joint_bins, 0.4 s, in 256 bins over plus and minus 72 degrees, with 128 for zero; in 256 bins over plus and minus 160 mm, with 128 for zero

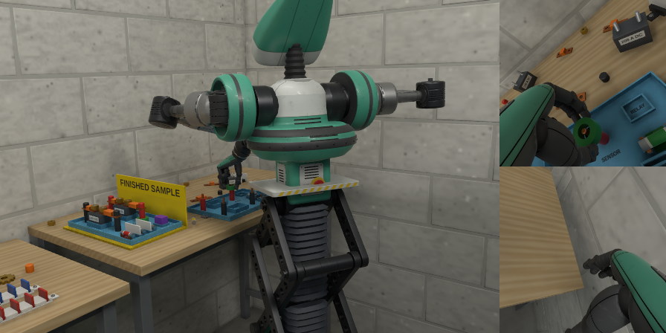R joints 81 97 -81 129 -117 61 -131, 417 -372 192, 0 0 -100, 98 -18 0, 96, tips 15 -12 123, 21 106 124, 4 106 125, -13 107 122, -28 104 102. L joints 90 30 -112 118 45 -93 126, 416 78 65, 1 1 -100, -86 -51 -2, 33, tips 15 -22 124, 24 -70 125, 6 -70 126, -10 -43 55, -22 -42 51. Torso joints 325. Base. Camera -1257 651 502, 91 -36 -20, -37 -93 -3

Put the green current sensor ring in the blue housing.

128 128 128 128 128 128 128 255 128 128 128 128 128 128 128 128 128 128 128 128 128 128 128 127 128 127 127 126 129 129 48 128 128 128 128 128 128 128 128 128 128 128 128 128 128 128 128 128 128 128
